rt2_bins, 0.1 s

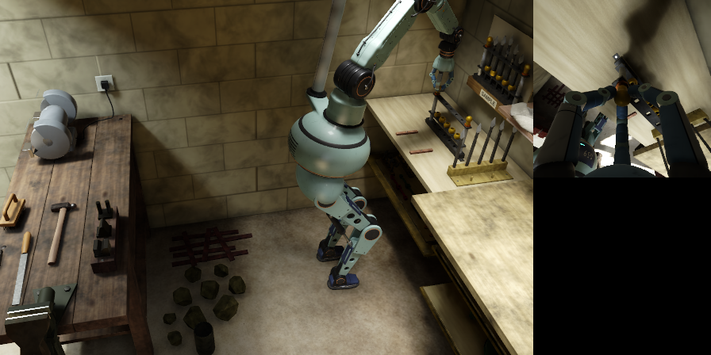R 463 205 896, 0 0 -100, 34 -94 0, 20, tips 0 -18 146, 16 9 145, -16 9 145. Base. Camera -709 -1612 1963, 16 77 -62, 98 -20 0

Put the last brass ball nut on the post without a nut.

0 128 128 128 128 128 127 245 128 128 128 128 128 128 128 128 128 128 128 128
